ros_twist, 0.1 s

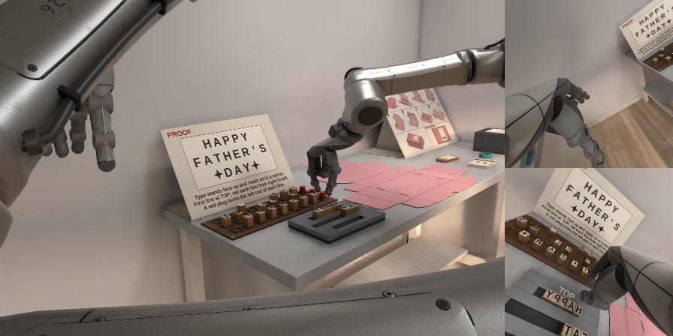R 708 -242 67, 1 0 -100, 99 -14 1, 7, tips 16 35 133, 17 68 135, 7 47 80, -11 44 71. L 585 335 280, 0 0 -100, -100 0 0, 104, tips 9 10 133, 25 -112 135, 6 -113 135, -11 -113 131. Base. Camera 142 495 364, 72 -65 -25, -68 -73 -5

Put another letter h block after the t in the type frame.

right_twist: {linear: {x: 0.185, y: -0.011, z: -0.003}, angular: {x: 0.03, y: 0.02, z: 0.12}}
right_gripper: {position: 0.007}
right_thumb: {thumb_x: 0.000, thumb_y: -0.021, thumb_z: 0.009}
right_index: {index_x: -0.007, index_y: 0.019, index_z: 0.013}
right_middle: {middle_x: 0.000, middle_y: 0.000, middle_z: 0.000}
right_ring: {ring_x: 0.000, ring_y: 0.000, ring_z: 0.000}
left_twist: {linear: {x: 0.000, y: 0.000, z: 0.000}, angular: {x: 0.00, y: 0.00, z: 0.00}}
left_gripper: {position: 0.104}
left_thumb: {thumb_x: 0.000, thumb_y: 0.000, thumb_z: 0.000}
left_index: {index_x: 0.000, index_y: 0.000, index_z: 0.000}
left_middle: {middle_x: 0.000, middle_y: 0.000, middle_z: 0.000}
left_ring: {ring_x: 0.000, ring_y: 0.000, ring_z: 0.000}
cmd_vel: {linear: {x: 0.000, y: 0.000}, angular: {z: 0.00}}
